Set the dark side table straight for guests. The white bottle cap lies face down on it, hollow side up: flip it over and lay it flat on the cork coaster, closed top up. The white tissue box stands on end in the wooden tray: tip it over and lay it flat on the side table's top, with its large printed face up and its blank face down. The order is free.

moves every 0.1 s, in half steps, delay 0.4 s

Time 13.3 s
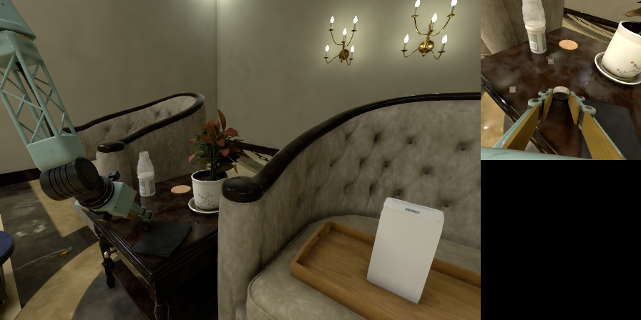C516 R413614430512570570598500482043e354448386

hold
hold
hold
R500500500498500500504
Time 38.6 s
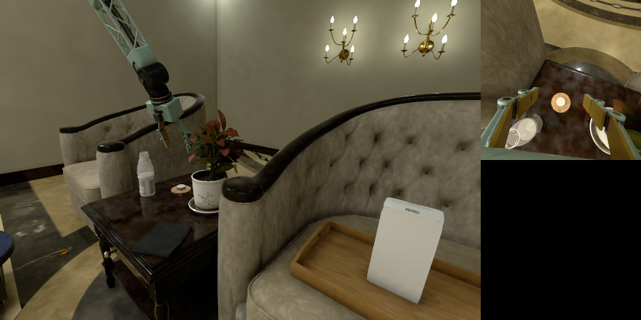C516 R430561507512591539589508454121e351388462

R485424448473524525500
R491428444473524525507
R503432444473524525500
R516434442473524525500
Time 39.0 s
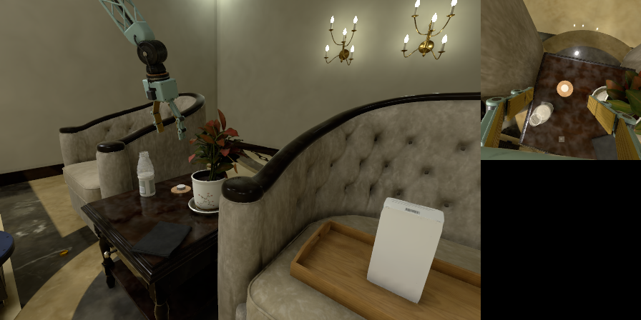C516 R423544501506597524579510440142e344373466

R530438439473526523500
R542442441473526523500
R550444440475526523500
R552452442475524521503
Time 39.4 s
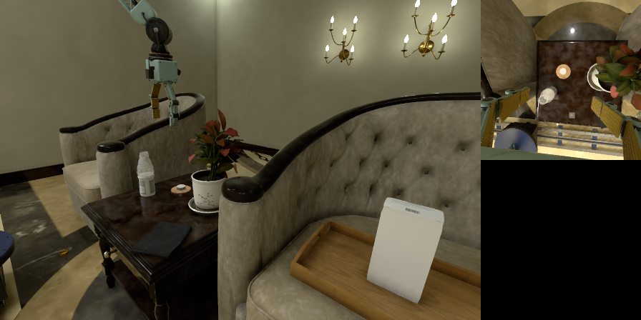C516 R422527489492599506564510424157e341367465

R543462451480520516500
R528474467484514512500
R514488482
hold
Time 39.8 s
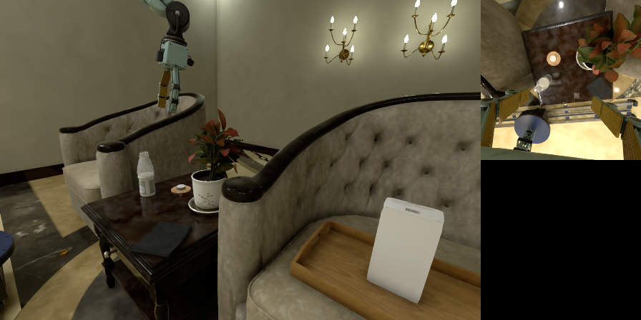C516 R429516478479598495549506413157e345376464

hold
R500504500498500500500
R500502500
hold
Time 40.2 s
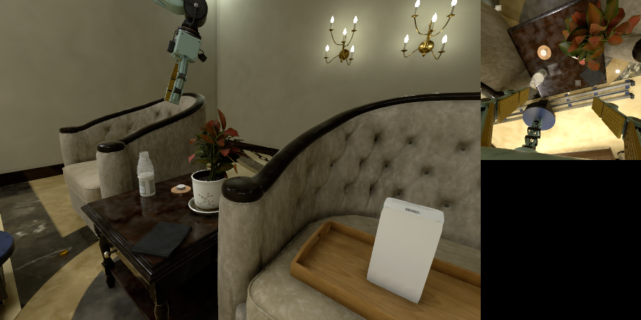C516 R436509471470595488539501408160e351390462

hold
hold
hold
B501498501
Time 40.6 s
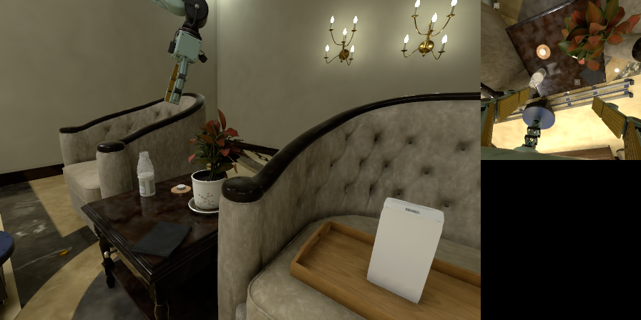C516 R436510471470595487539500408160e352391462

B502494502
B504490502
B506487503
B507484504
B509480506
B511476507
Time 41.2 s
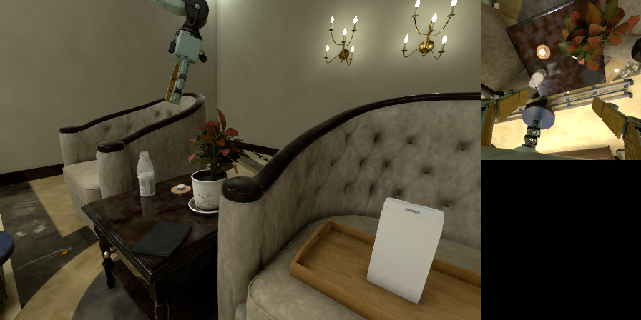C516 R436510471470595487539500408160e352391462

B512472507
B513469508
B514466509
B515463510
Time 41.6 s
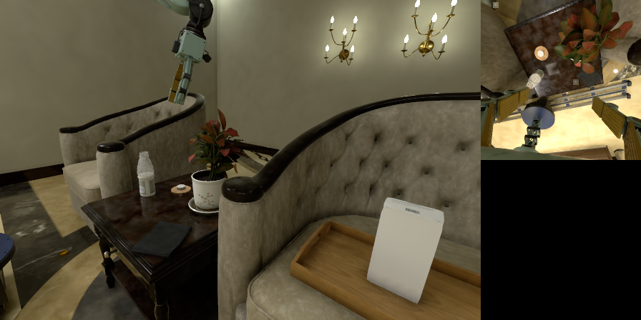C516 R441510469470595487541500409160e357391459

B516460511
B518456512
B519453512
B519450513
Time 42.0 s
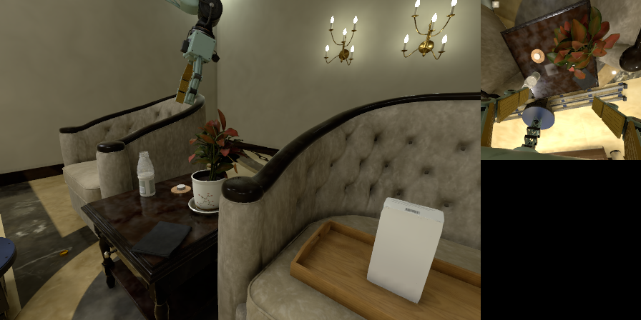C516 R450510466470595486543500410160e366391454

B519447514
B520445514
B520442515
B520439515
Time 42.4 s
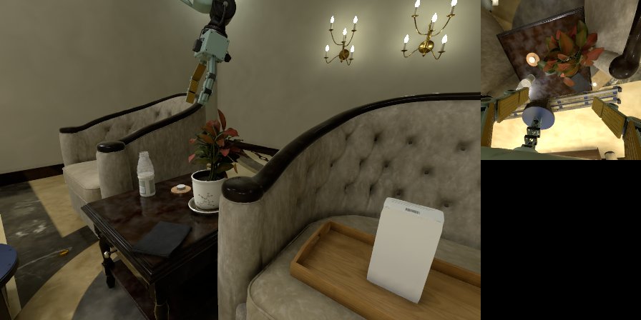C516 R463510461471595485546500411160e379391447

B520437516
B520435517
B520433517
B520431517
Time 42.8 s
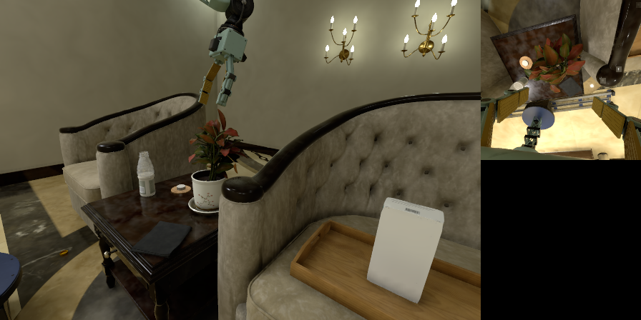C516 R479510455472594484549500413160e396391437

B519429518
B519427518
B518426518
B517425518
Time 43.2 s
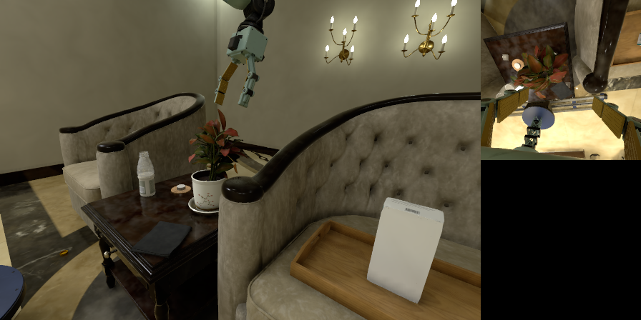C516 R496510447472595482553500415160e414391426

B516425519
B516425519
B514425518
B513424518
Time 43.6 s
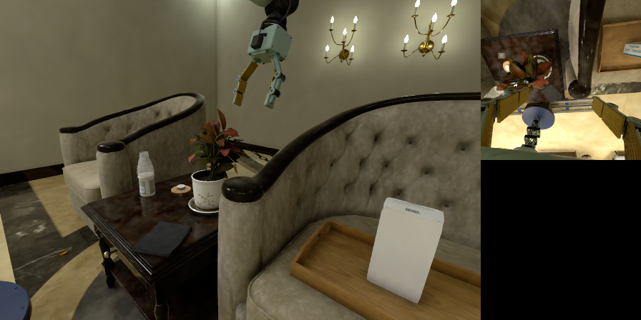C516 R515510439473594481558500418160e434391413

B512424518
B511424519
B510425519
B509427518
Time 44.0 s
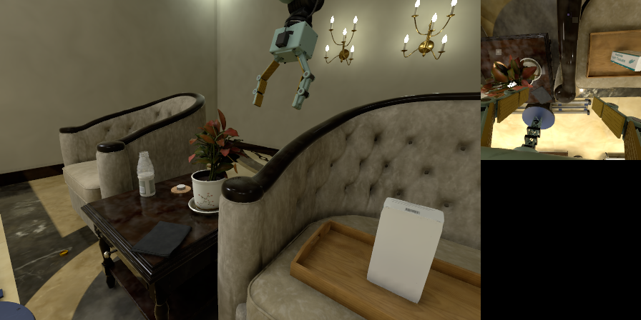C516 R534510430474594480562500421160e454391400

B508428517
B507430517
R500500500 B506431517
B504433516
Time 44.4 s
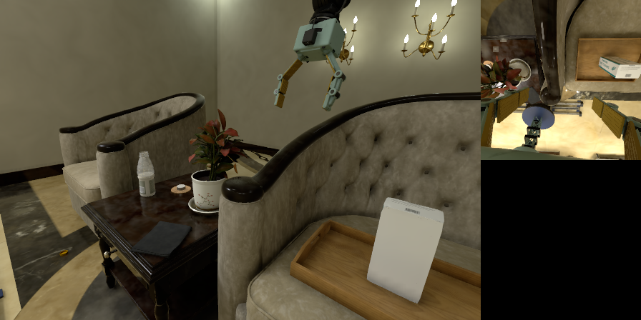C516 R552510421475595478566500425160e474391387

B503435515
B503437515
B503440515
B502443514
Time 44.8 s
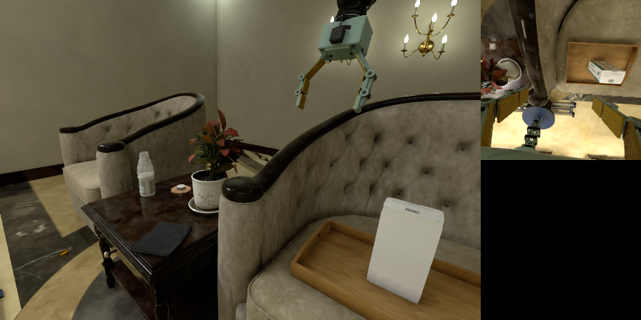C516 R568510412476594477570500428160e492391374

B500446513
B500448513
B500451512
B499454511
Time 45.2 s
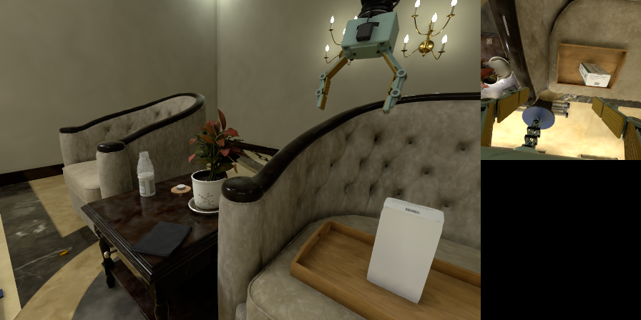C516 R582510404477594476573500431160e508391363

B499458510
B499462510
B498466509
B498469508
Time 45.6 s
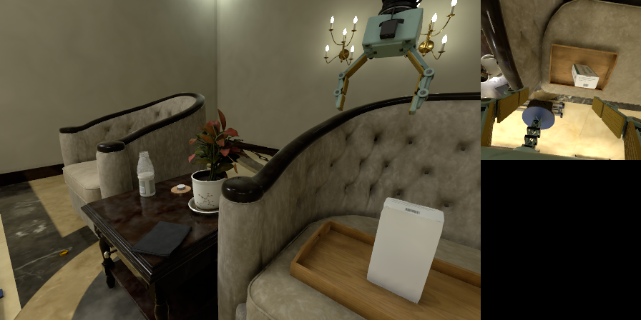C516 R594510398478594475575500434160e521391353

B499472506
B499476505
B499480505
B499484504
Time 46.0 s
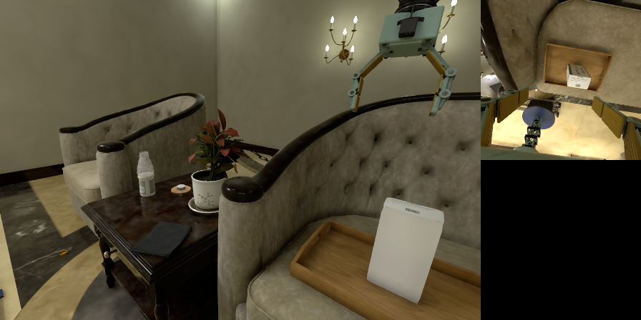C516 R601510392479594475577500436160e530391346

B499488503
B499492502
hold
hold
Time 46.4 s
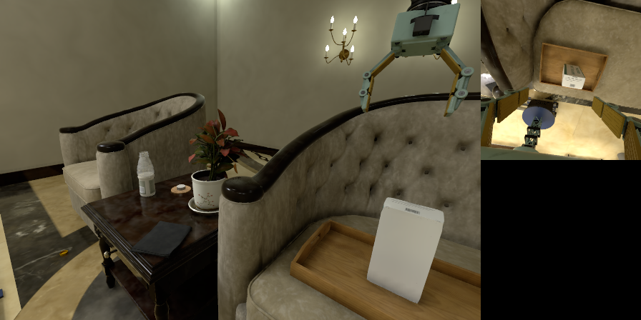C516 R607510389479594475578500437160e536391342

hold
R503516494
R507536489500502500500
R512564483
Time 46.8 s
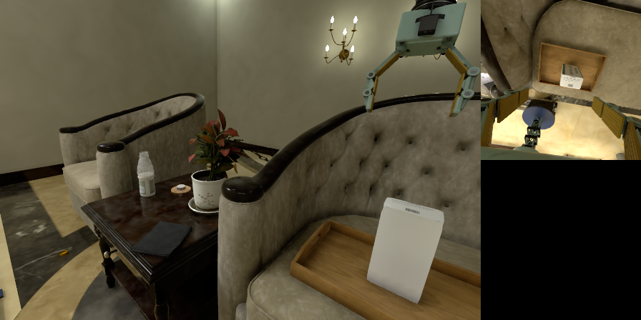C516 R608510388480594474578500438160e538391340

R515580478500502500500
R516590474500504500500
R517594474
R517594474
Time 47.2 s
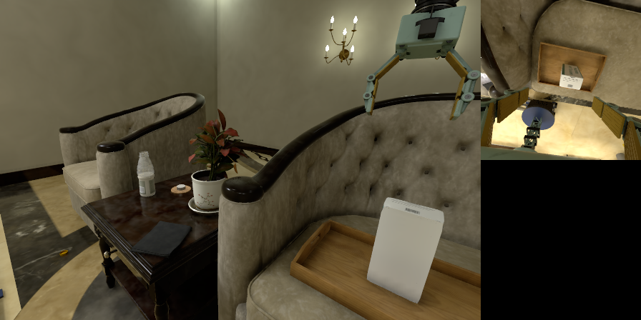C516 R609513387480594474578500438160e539392340

R517592474502502498500
R517592474502504496500
R517588474
R515572480501502496500
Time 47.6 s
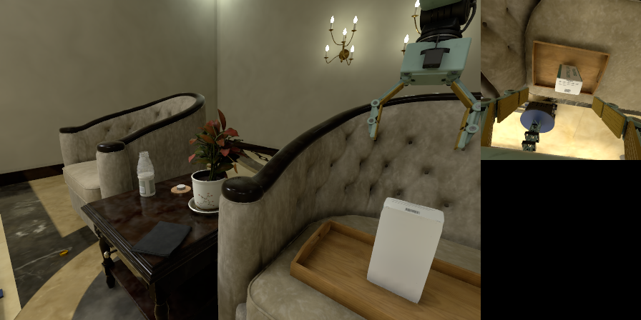C516 R612531382478594474577500436160e544404339

R510548485500502498500
R505522495
hold
hold
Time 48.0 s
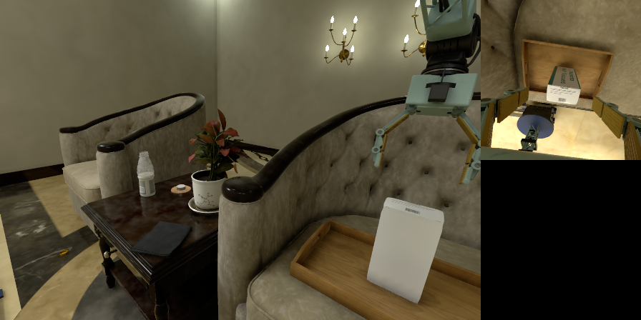C516 R616552376477594475575501434160e549420336

hold
R496514498500500498497
R491532493
R486558486500500500500
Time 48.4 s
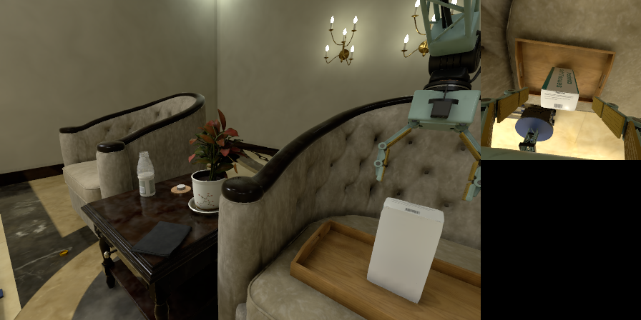C516 R617557374477594475575500433160e550422336

R482574482
R481580479
R481576479502500498481
R484562484
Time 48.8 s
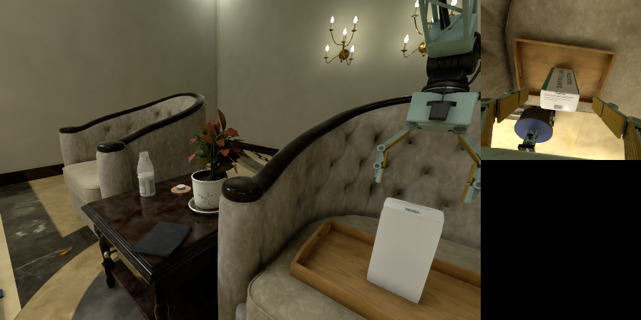C516 R616559374478594475575500433160e550421336

R489546489500500498490
R493530493
R495520495
R498508498
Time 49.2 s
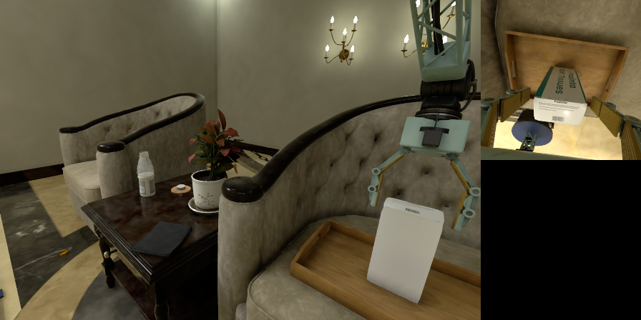C516 R612575370478594475575500433148e551428336

hold
R500500500
R500500500502500500473
hold
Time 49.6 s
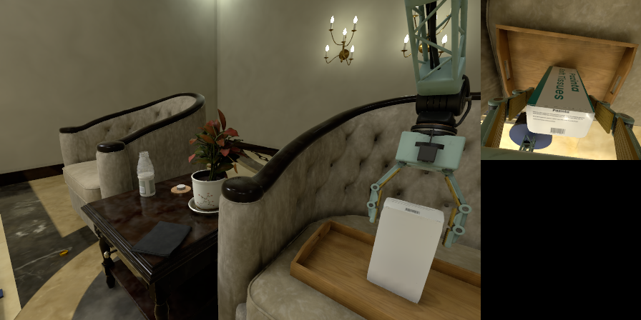C516 R610583368478594475575500433139e551431336

hold
hold
hold
hold
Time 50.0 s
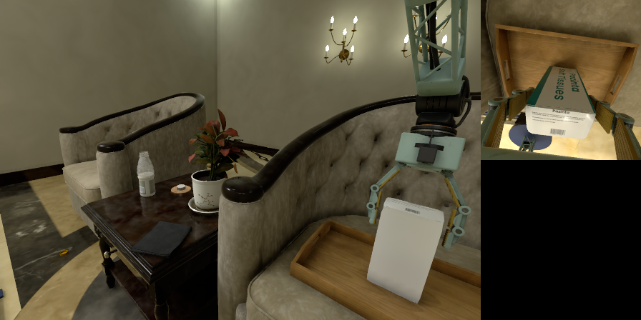C516 R610583368478595475575500433139e551431336

hold
hold
hold
hold
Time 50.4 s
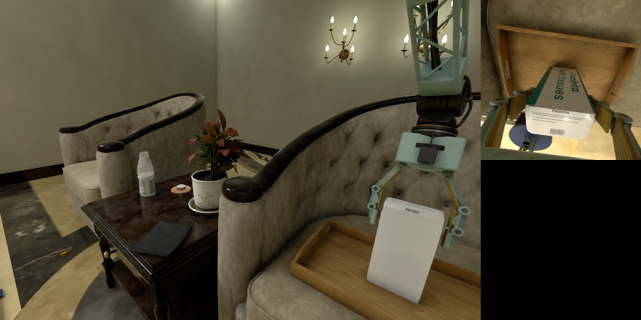C516 R610583368478595476575500433130e551431335

R500492500
R500474500
R500448500
R500424500
R500418500
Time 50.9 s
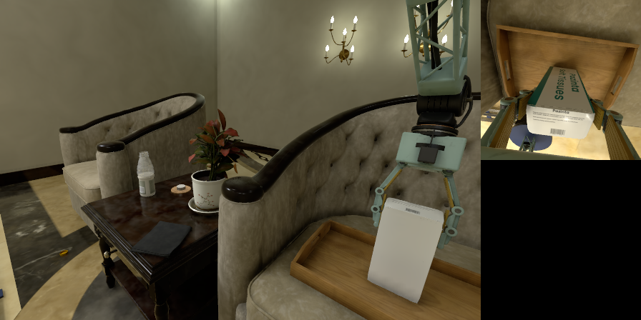C516 R610583368478595476575500433115e551431335

R500432500
R500458500
R500482500
R500496500498500502500
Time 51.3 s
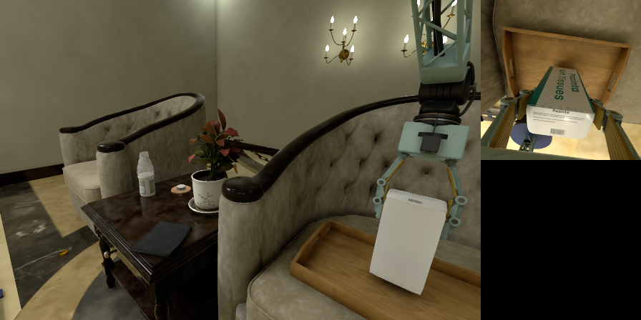C516 R610571368479595477575500434115e550417335

hold
hold
R478496497498498498500
R452494494497498496500
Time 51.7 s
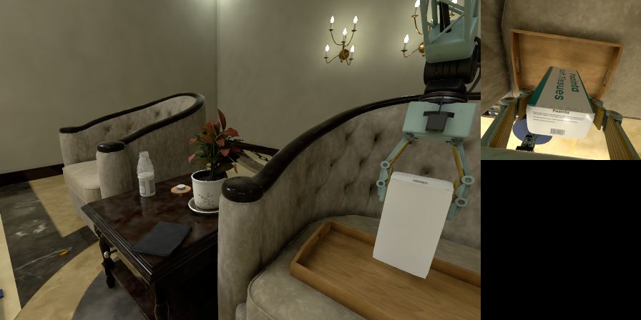C516 R610564368479595476575500433115e550414334

R420486492495498491500
R401480489493498491500
R389478486493498491500
R387480485493498493500
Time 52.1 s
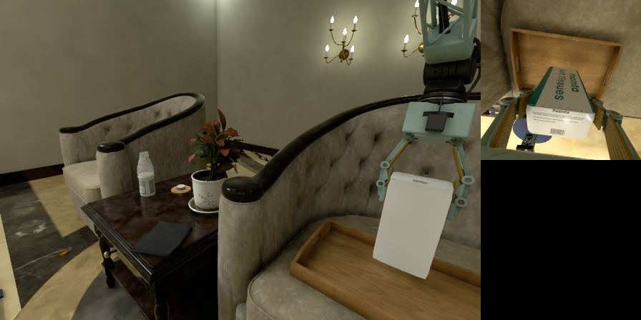C516 R608564367479594475575499434115e548410336

R387482485491500495500
R387482485491500495500
R387482487491500495500
R387482487491498493500
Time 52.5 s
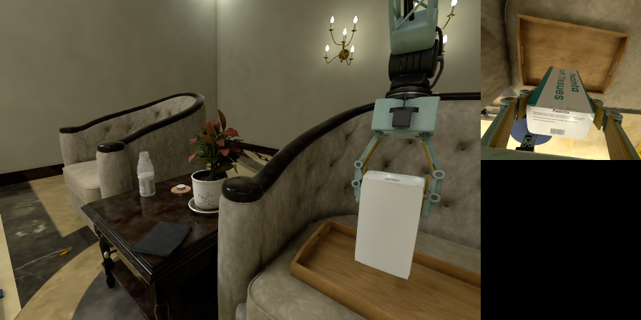C516 R587561365488595472576490435115e536388341

R389486488491500493500
R386488489491500493500
R388490493493500491500
R388492495493500491500
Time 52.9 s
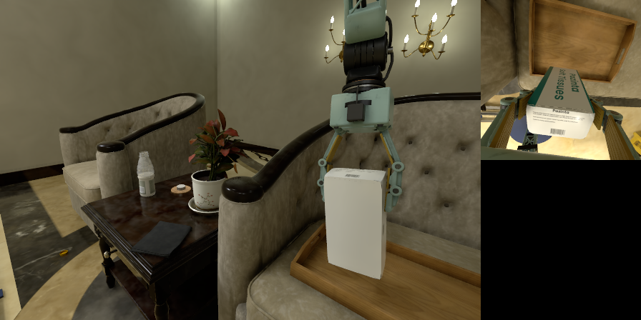C516 R564558362495595468575482436115e523374348

R387494497495500489500
R387496499495500489500
R385498501495500489500
R386498505498500488500
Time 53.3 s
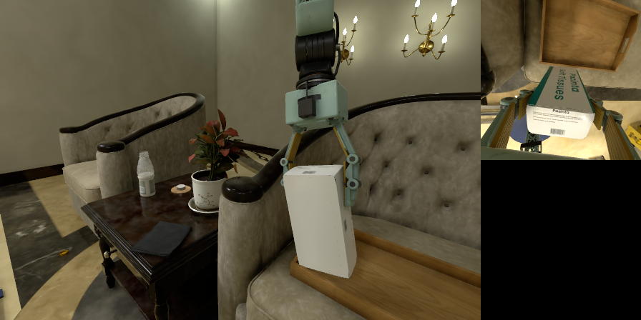C516 R541556359504593465574473438115e507366357

R388502508498500488500
R388504510500502486500
R389508514500502486500
R390510520502502484500
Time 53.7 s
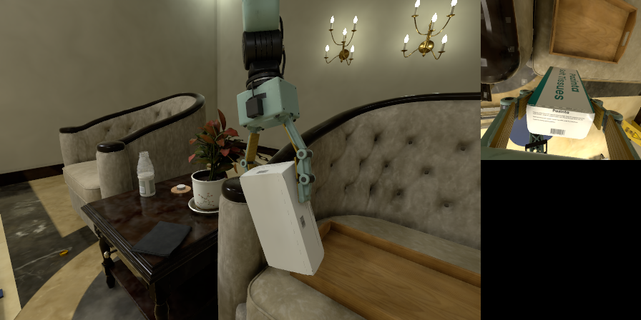C516 R521555359512592463571466439115e494363364

R394516526504500484500
R395518531506500483500
R398522537511502481500
R400526543513502479500
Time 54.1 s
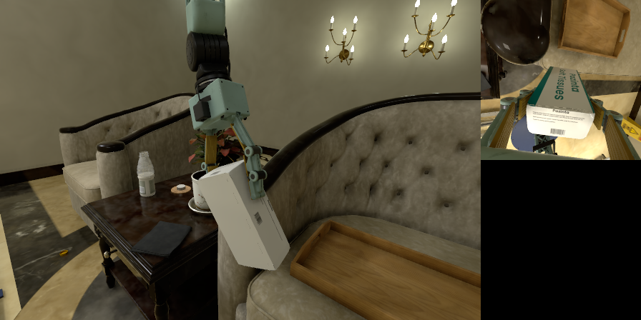C516 R498556361523590464566458438115e471363376

R403530548513502479500
R404530552515500480500
R410530557517500480500
R415532562519500478500
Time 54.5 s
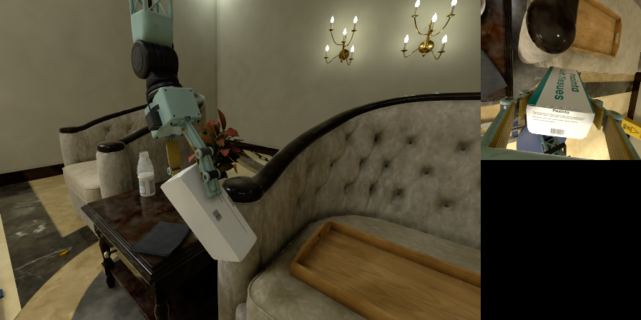C516 R473560369537587469558452435115e437370389

R419534566521500479500
R420536570521498479500
R426536575525496479500
R429538578527496479500
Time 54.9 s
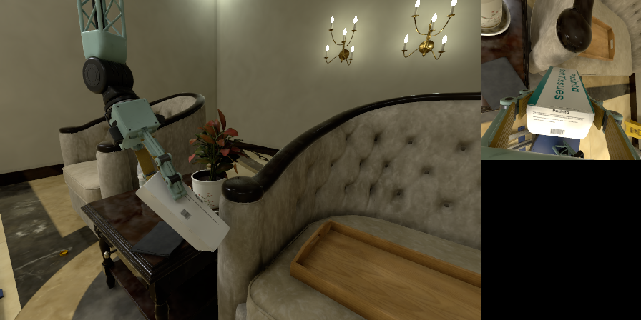C516 R456566378549584476551450430115e415377393

R433538582527496479500
R433538584529496480500
R437538585529496480500
R439536585531494480500
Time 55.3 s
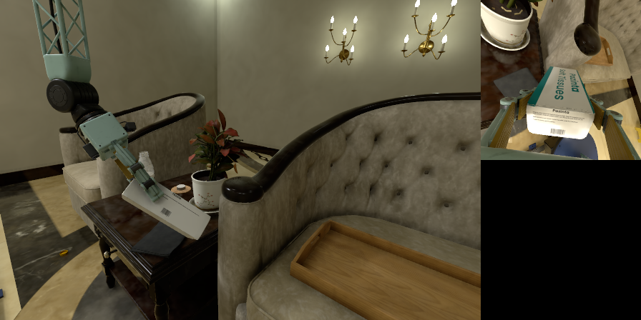C516 R438574394564576488541454422115e383394396

R440538587531494480500
R442538587533494482500
R444536590533494482500
R446536592533492482500
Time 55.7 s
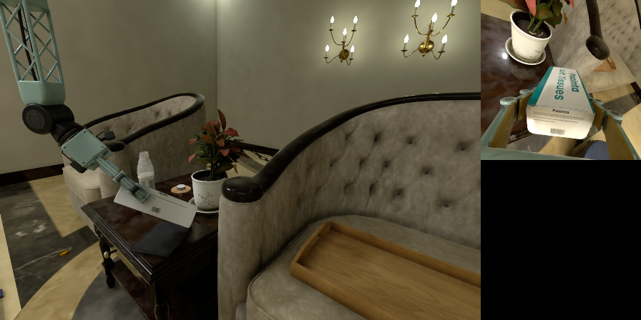C516 R426581409573568500536461415115e368406395

R448536592533492480500
R450538592535492482500
R452538591533490482500
R456540587530490484500
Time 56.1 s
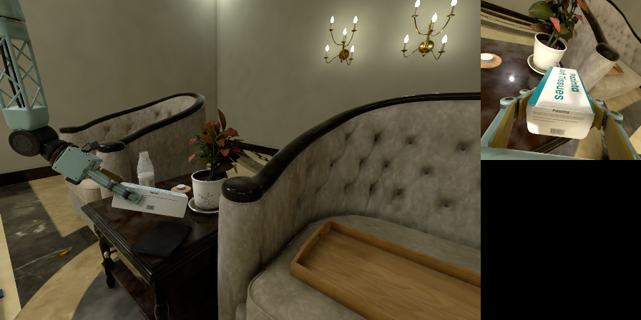C516 R413589426582557512531475408115e354426393

R470546573524490487500
R485554554517490492500
R497550536
R503538523
